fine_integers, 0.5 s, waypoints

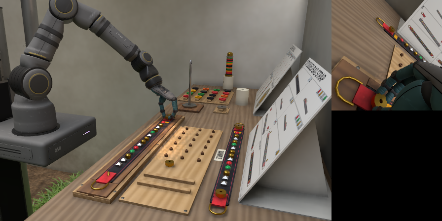R 443 242 814, -1 1 -100, 98 -21 -1, 15, tips 12 25 104, 21 53 105, 5 52 105. Base. Camera 778 -741 1140, -32 91 -28, 94 33 1
44267,24160,81426,-24372,-19618,37,1482,1197,2520,10385,2054,5304,10508,468,5221,10465,0,0,0

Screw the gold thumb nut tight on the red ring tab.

44304,24134,81417,-31409,-1571,-42,33,1437,4100,9831,1886,4349,10232,471,4552,10164,60,61,4
